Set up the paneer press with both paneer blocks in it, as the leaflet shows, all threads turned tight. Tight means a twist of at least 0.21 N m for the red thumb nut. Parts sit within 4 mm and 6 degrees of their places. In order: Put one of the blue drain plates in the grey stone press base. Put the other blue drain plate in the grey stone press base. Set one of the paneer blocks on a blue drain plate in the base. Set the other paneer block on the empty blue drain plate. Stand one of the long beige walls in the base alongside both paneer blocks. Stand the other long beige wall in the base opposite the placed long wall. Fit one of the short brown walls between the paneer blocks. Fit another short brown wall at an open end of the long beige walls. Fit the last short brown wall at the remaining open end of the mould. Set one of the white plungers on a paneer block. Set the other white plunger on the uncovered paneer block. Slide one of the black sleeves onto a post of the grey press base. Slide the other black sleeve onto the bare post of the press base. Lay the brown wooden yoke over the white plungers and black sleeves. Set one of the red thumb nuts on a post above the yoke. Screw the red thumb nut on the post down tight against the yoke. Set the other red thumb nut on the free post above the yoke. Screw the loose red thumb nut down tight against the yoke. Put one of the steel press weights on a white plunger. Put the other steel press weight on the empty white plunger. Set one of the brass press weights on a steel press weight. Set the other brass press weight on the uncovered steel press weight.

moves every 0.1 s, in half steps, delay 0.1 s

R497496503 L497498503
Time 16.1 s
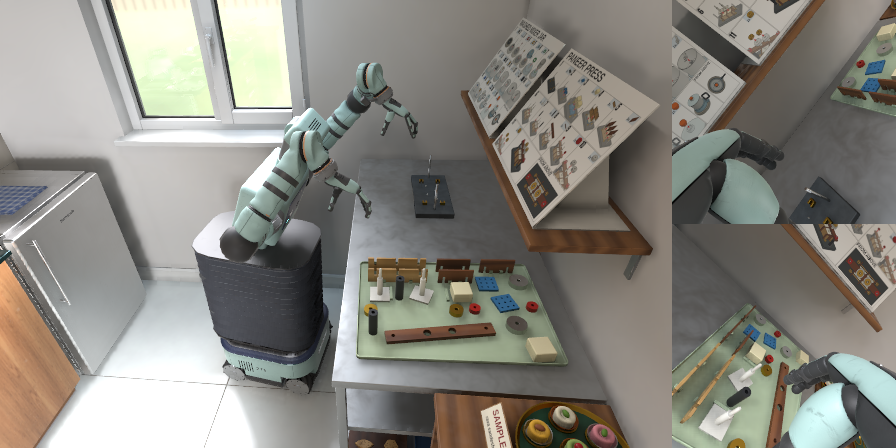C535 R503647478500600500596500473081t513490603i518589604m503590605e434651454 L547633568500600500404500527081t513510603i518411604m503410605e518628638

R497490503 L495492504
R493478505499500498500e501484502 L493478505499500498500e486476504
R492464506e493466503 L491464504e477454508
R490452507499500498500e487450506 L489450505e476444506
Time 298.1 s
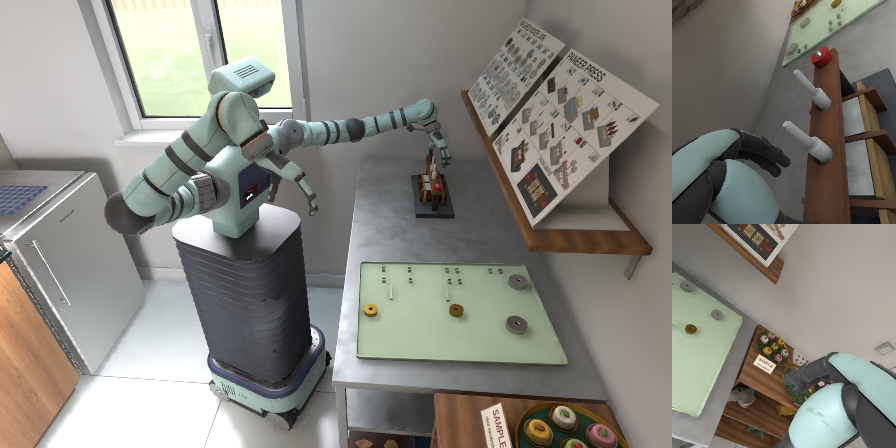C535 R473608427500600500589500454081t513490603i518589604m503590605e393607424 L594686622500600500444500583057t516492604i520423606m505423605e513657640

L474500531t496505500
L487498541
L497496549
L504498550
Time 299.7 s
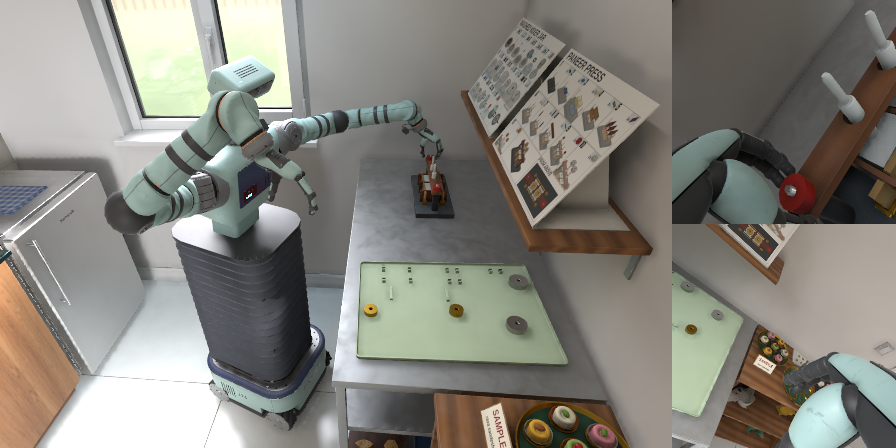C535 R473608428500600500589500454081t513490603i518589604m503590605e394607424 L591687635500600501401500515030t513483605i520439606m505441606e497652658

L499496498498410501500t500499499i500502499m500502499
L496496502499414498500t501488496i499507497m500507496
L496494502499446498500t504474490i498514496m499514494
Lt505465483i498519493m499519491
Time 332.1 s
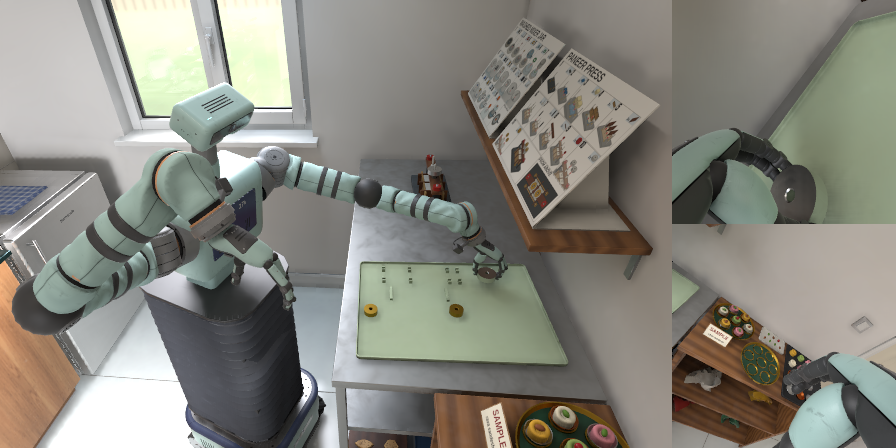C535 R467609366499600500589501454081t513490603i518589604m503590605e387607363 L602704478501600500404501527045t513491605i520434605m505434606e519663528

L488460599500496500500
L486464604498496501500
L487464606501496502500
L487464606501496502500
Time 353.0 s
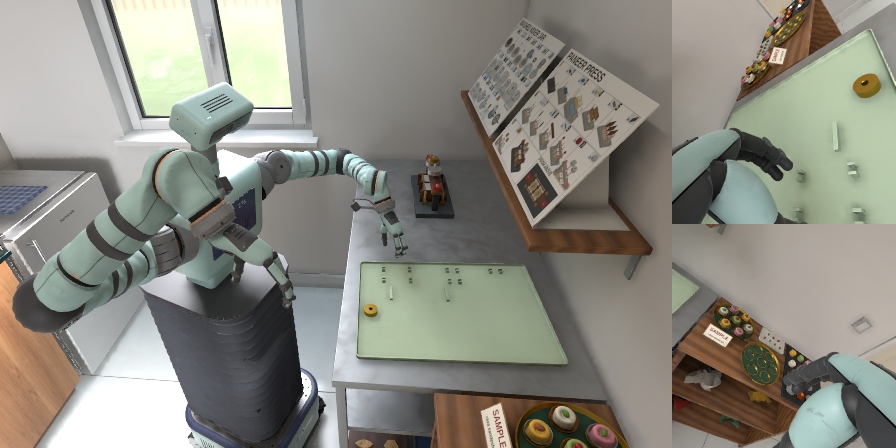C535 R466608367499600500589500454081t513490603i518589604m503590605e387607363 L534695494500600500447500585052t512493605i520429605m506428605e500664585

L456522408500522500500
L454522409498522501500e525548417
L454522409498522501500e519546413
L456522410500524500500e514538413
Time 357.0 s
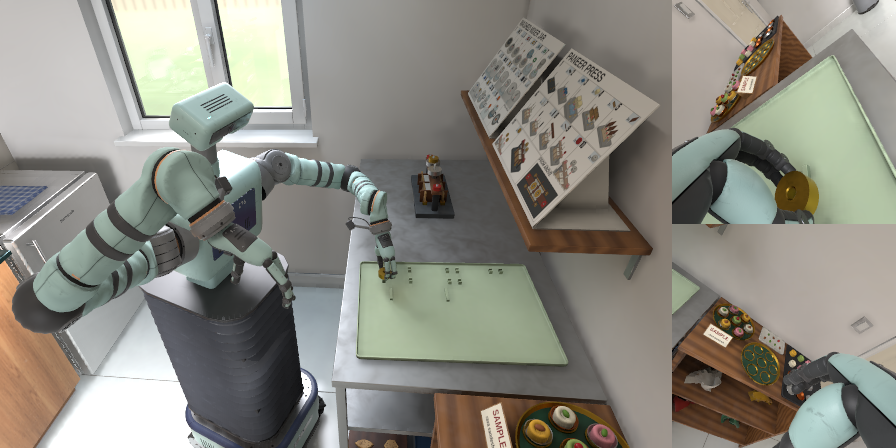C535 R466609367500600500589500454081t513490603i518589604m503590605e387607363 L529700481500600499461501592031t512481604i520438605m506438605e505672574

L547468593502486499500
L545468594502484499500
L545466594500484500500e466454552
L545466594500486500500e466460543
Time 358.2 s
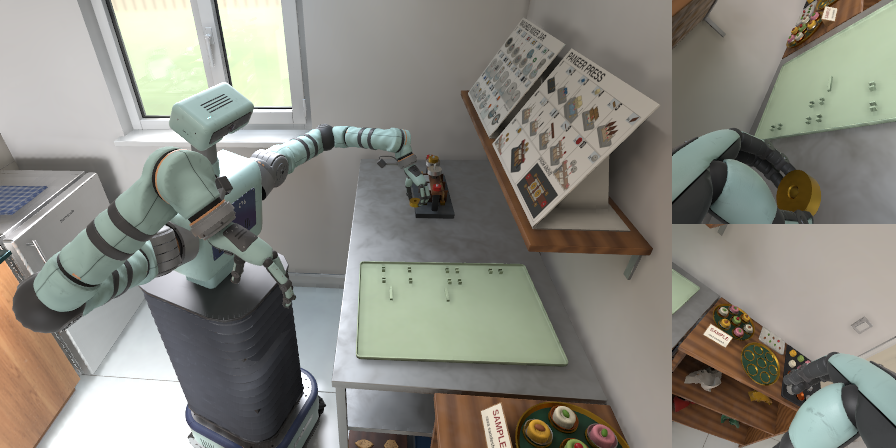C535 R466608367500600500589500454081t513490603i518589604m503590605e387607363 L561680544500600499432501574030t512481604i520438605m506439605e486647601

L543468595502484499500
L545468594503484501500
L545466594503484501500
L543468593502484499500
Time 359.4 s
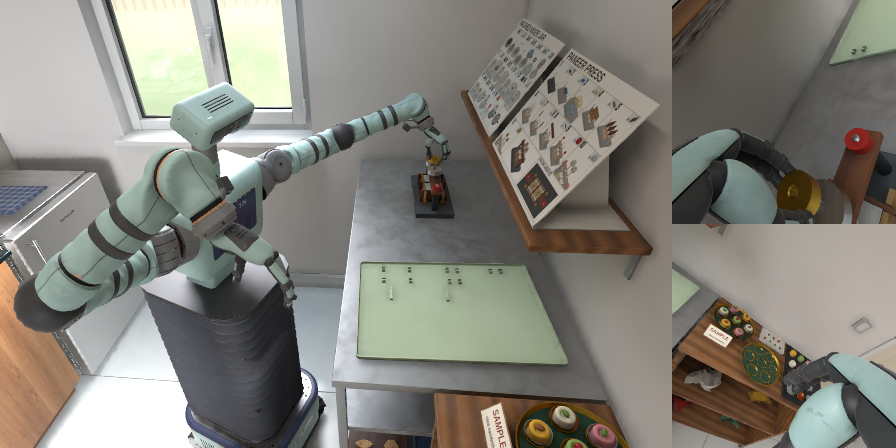C535 R467608367499600500589500454081t513490603i518589604m503590605e387607363 L587670596500600499414500552030t513481604i520438605m505440605e501642589

hold
hold
hold
L496500502496500500500
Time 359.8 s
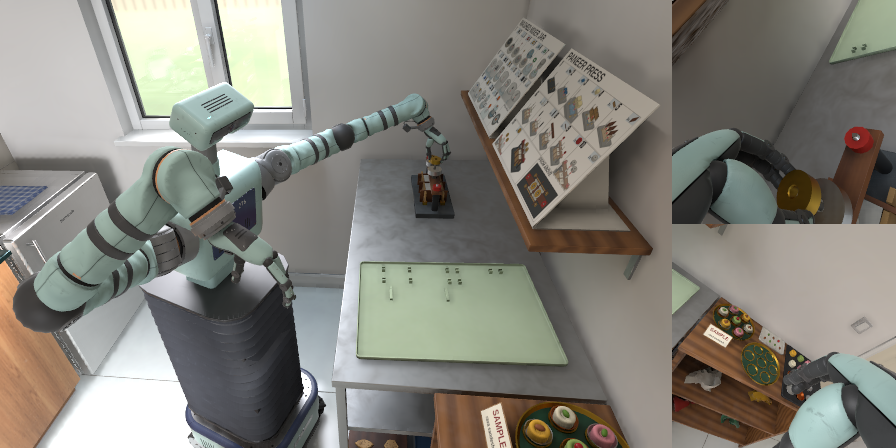C535 R466608367499600500589500454081t513490603i518589604m503590605e387607363 L587671596500600500414500552030t513481604i520438605m505440605e501642589

L497502503494500501500
L496500502496500500500
L496500500t501481495m501508498
L496502500
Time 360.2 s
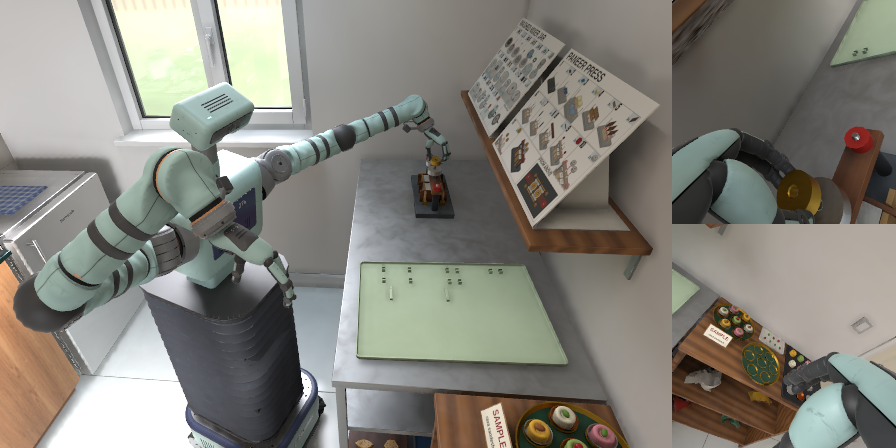C535 R467608367499600500589500454081t513490603i518589604m503590605e387607363 L587672597500600497414502552030t513481604i520438605m505440605e502643588

L495508498
L495518498
L496524500
L497514499
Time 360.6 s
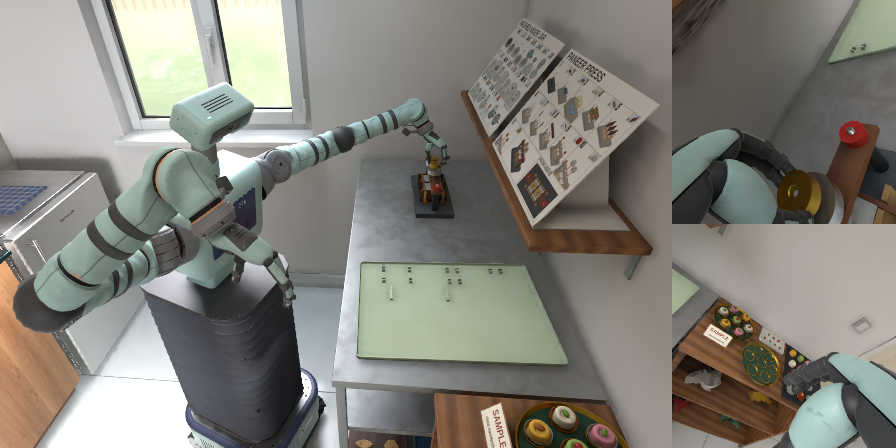C535 R466608367499600500589500454081t513490603i518589604m503590605e387607363 L587676597500600497414502552030t512481604i520438605m506439605e501645589

hold
hold
hold
L496496500t501490498i499505499m500504499
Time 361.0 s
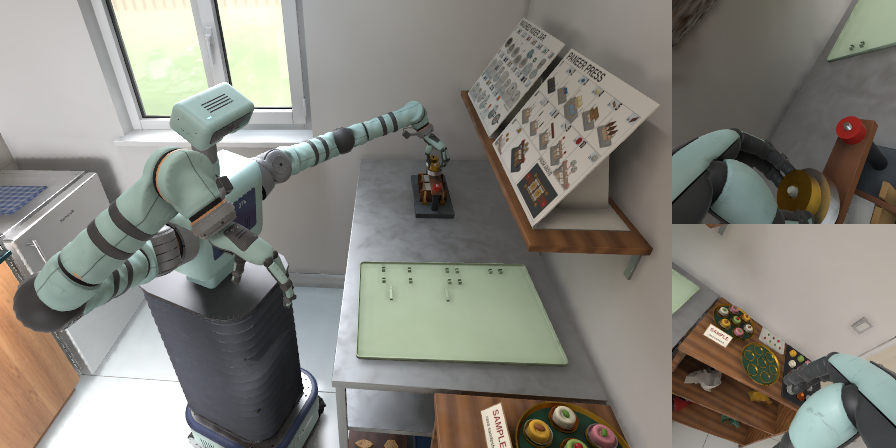C535 R467608367499600500589500454081t513490603i518589604m503590605e387607363 L587677597500600497414502552030t512481604i520438605m506439605e501646589

L496498500t500501500i500501500m500501500
Li500499500m500499500
Lt500501500i500498500m500498500
Lt500501500i500497500m500497500
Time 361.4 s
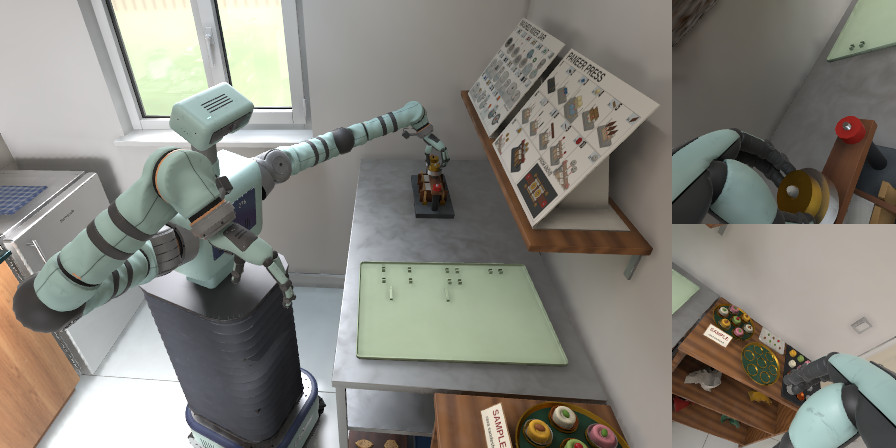C535 R466608367500600500589500454081t513490603i518589604m503590605e387607363 L587677597500600497414502552033t512483604i520437605m506438605e501646589

Lt500502500i500497500m500497500
Lt500509500i500492500m500492500
L497492499i500494500
L497476497
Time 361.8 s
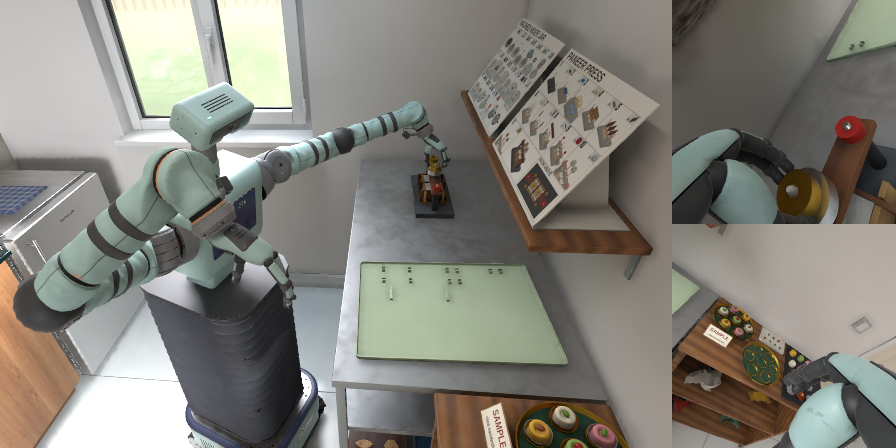C535 R467608367499600500589500454081t513490603i518589604m503590605e387607363 L587678597500600497414502552044t512488605i520430605m506432606e501646589

L494456496
L482432493t501501500
L467416484
L445424474
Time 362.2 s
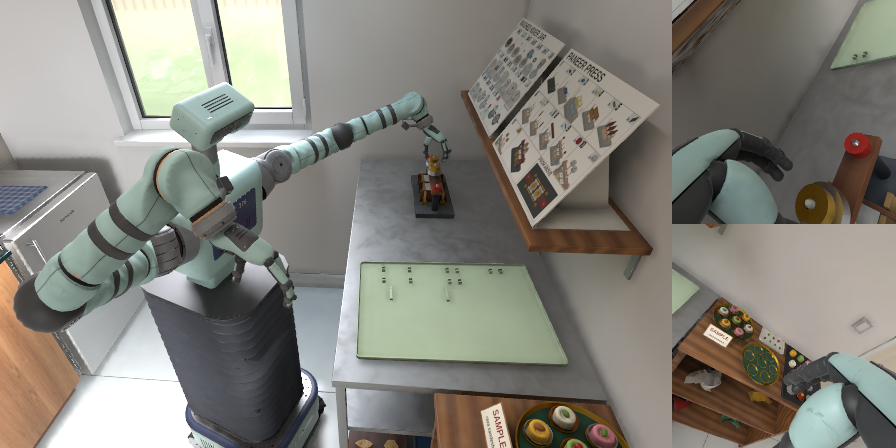C535 R467608367499600500589501454081t513490603i518589604m503590605e387607363 L585667595500600497414502551051t512492604i520429605m506429605e500642590

L429440461e429480557
L421450454e434496548
L423454457
L439464465
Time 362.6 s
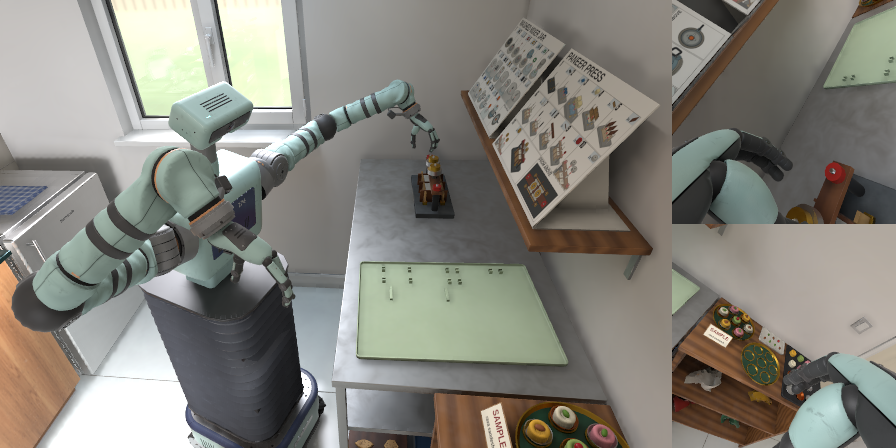C535 R466608367500600500589500454081t513490603i518589604m503590605e387607363 L570654587501600498414502551051t513492604i520429605m506429605e486638601

L459474476
L478486490
L490494498
hold
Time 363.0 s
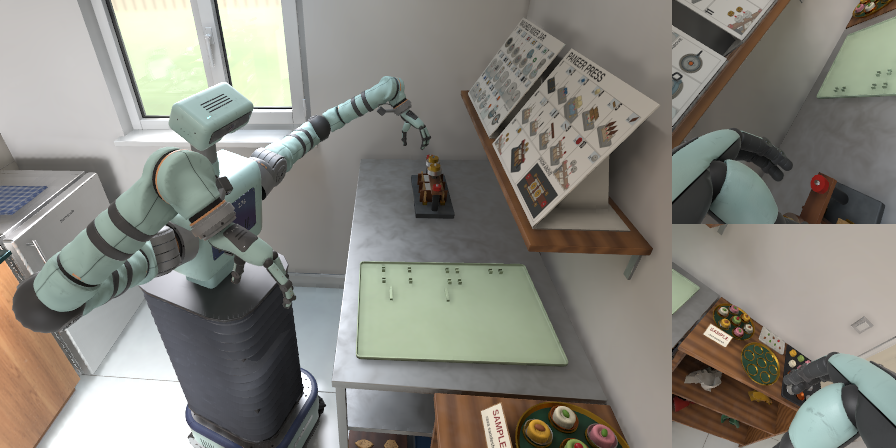C535 R467609367499600500589501454081t513490603i518589604m503590605e387607363 L563650583500600497414502551051t513492604i520429605m506429605e480640605

hold
hold
hold
hold
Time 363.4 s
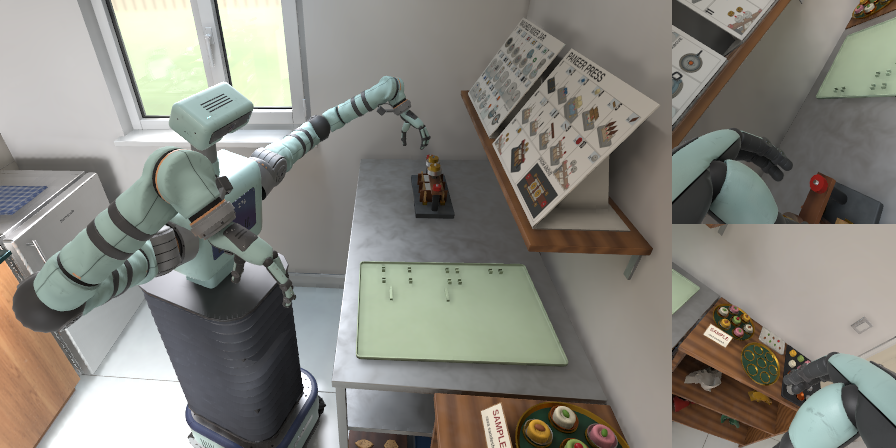C535 R466608367500600500589500454081t513490603i518589604m503590605e387607363 L563650583500600497414502552051t513492604i520429605m506429605e480640605

hold
hold
hold
hold
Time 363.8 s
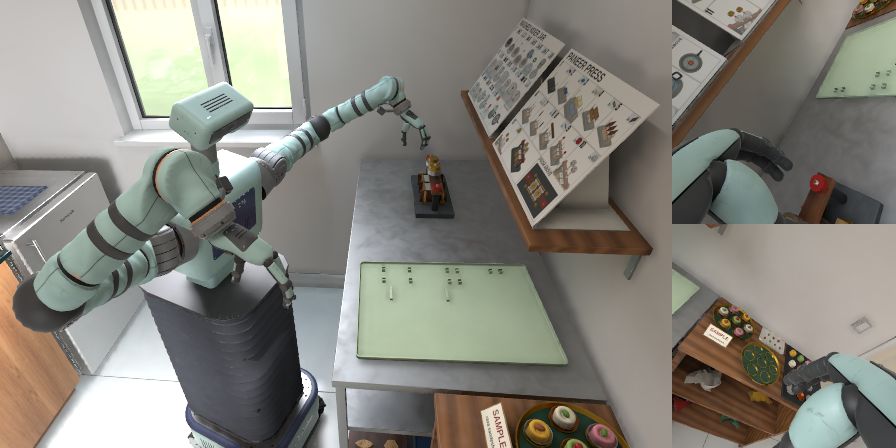C535 R466608367499600500589500454081t513490603i518589604m503590605e387607363 L563650583500600497414502552051t513492604i520429605m506429605e480640605

hold
hold
hold
hold
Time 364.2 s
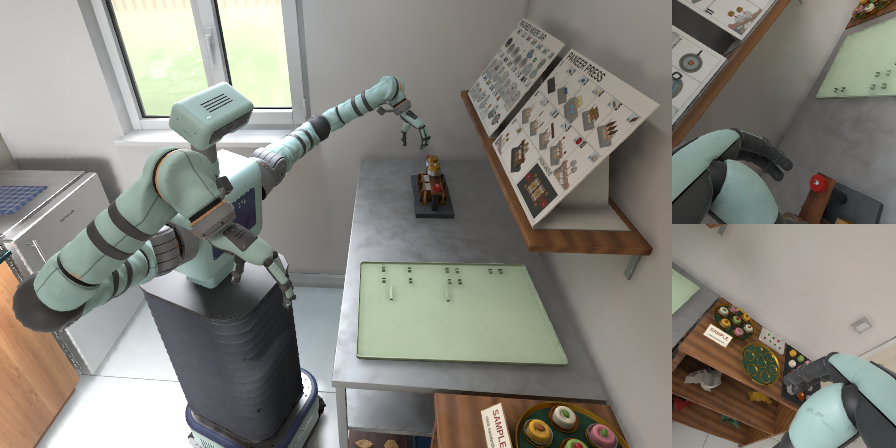C535 R466608367499600500589500454081t513490603i518589604m503590605e387607363 L563650583500600497414502552051t513492604i520429605m506429605e480640605

done
